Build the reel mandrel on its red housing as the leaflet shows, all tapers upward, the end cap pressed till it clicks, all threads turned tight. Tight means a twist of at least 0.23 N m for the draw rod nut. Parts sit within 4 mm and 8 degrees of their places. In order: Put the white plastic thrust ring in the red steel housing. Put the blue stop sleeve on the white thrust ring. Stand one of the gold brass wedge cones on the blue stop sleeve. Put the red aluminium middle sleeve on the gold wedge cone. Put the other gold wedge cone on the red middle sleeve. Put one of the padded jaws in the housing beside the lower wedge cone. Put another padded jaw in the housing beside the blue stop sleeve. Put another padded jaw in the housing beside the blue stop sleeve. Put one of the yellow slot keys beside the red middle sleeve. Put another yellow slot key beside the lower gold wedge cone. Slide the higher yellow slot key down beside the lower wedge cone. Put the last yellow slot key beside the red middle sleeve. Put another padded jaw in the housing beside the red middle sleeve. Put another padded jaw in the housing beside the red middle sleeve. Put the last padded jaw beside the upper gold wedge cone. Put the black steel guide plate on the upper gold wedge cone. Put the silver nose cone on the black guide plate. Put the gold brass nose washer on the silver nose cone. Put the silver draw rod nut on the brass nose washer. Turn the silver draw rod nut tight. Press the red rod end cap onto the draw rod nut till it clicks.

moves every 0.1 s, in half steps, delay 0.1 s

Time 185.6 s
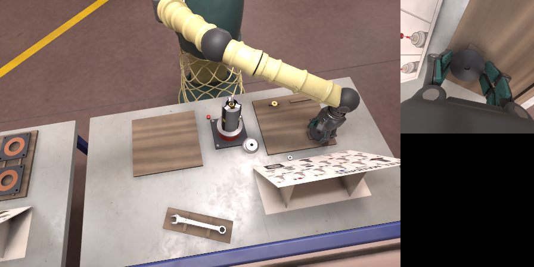C564 R616736361500600500461500592070e509658411

R454418504e451442498
R432420504e428436494
R418428506e413436493
R412434507e410442493
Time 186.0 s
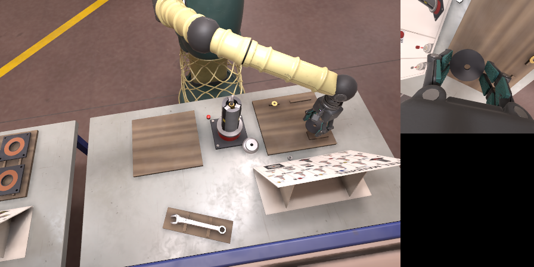C564 R604720362501600499461501592070e498646410

R410436508e410446497
R410436508e411448501
R410436508e414452505
R410434508e414454509
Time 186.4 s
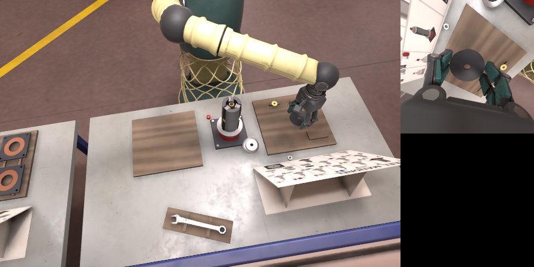C564 R585706364501600499461501592070e478633410

R410436508e415458513
R410434508e415462515
R410434508e416466519
R410436508e418468520
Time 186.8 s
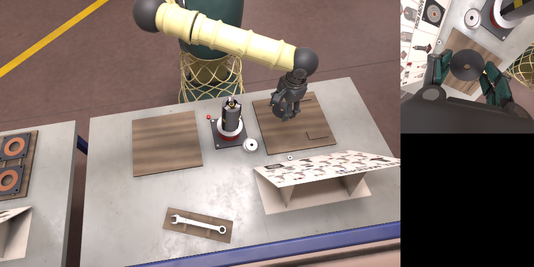C564 R565692365501600499461501592070e458624413

R410436508e419470522
R410434508e421472526
R410436508e422476528
R408442508e420480528
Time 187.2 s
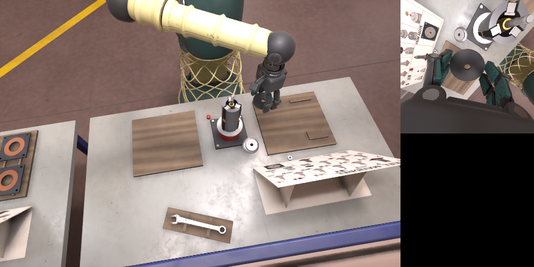C564 R546679367501600499461501592070e439617418

R408450508e422484528
R414468507e427492523
R426486505e438500517
R448502503e455504512
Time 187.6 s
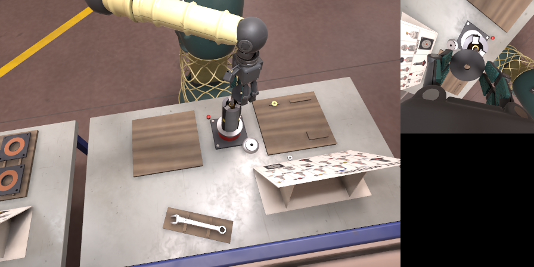C564 R527670369501600499461501592070e422614424

R470510503e474506504
R488506502
hold
hold
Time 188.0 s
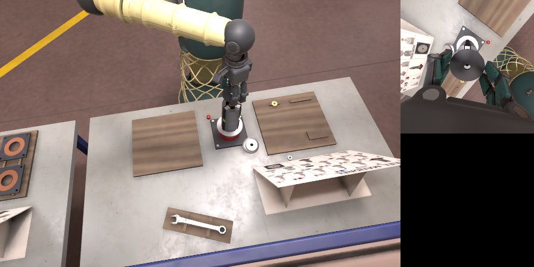C564 R521671369500600500461500592070e415615426

hold
R502508500
R502514502
R502518502
R502518500
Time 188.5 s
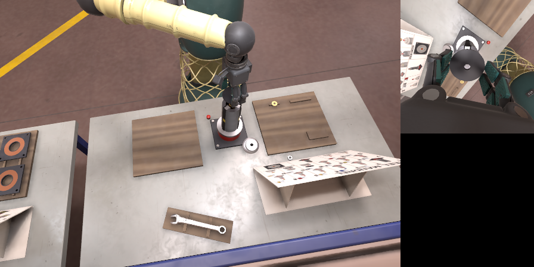C564 R521673370500600500461500592070e415615425

R500522500502500500500
R500528502
R500530502
R500530502
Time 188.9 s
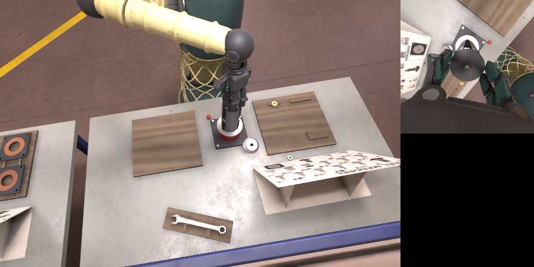C564 R521679370500600501461499592070e415617424

R502524500e496514490
R500520500
R500516502
R500512502
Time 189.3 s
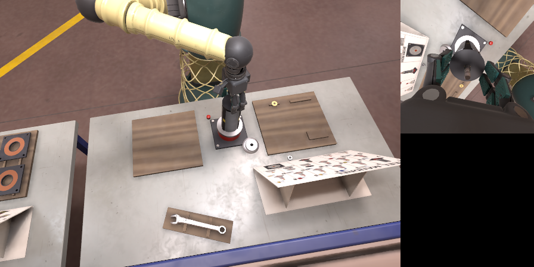C564 R521685369500600501461499592070e414619423

hold
hold
hold
R500500502500500500516
hold
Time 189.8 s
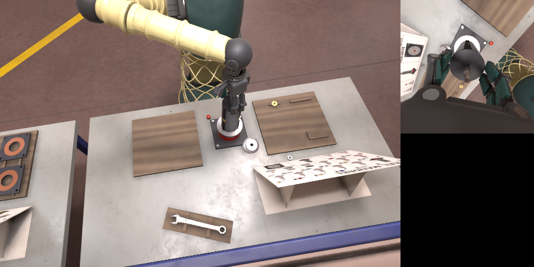C564 R521686370500600501461499592070e414620422

hold
R502498500
hold
hold
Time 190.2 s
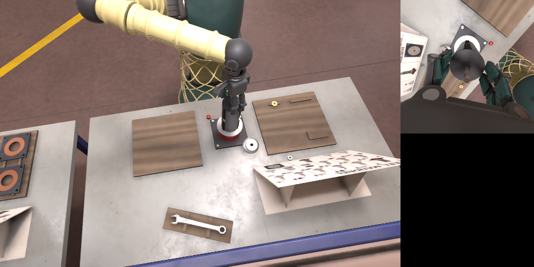C564 R521686370500600501461499592073e414620422

hold
hold
R500488502
R500468502
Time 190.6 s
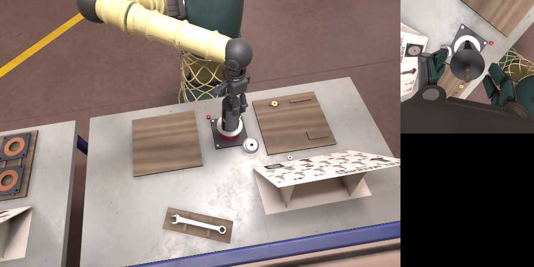C564 R521686369500600501461499592087e414620422

R500444502
R500426500e506480513
R507424495500502500500e514482510
R516442487500506500500
